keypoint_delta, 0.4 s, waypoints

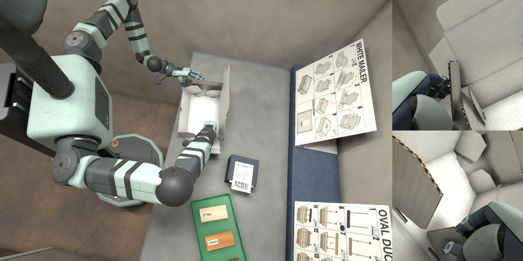R 107 895 354, 22 97 -1, 13 -1 99, 0, tips 14 31 103, 17 41 104, 4 41 105, -10 44 100. L 30 857 583, 59 71 -39, -80 59 -13, 81, tips 8 16 101, 18 -97 101, 3 -93 103, -10 -93 100. Base. Camera 1744, 5 92 38, 100 -5 0

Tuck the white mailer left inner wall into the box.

R499504500497501501497501501t502526488i498478486m500498499r500500500 L527487488485508507492518506t507500498i500502501m500498499r500497498 B500500500
